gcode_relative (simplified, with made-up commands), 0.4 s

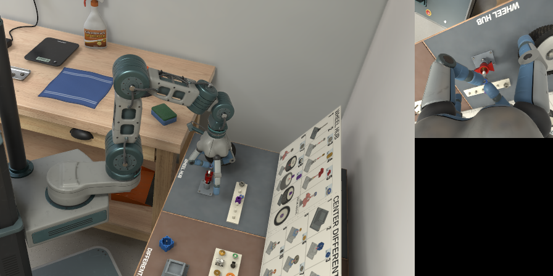R 488 -143 92, 0 0 -100, 95 -31 0, 7, tips 0 -13 127, 97 0 156, 0 13 127, -99 0 155. Base. Camera -200 -1043 1143, 46 63 -63, 86 -50 12

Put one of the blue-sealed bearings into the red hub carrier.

G91 G1 X0.5 Y0.0 Z-13.8 A0.0 B0.1 C0.5 S0.0
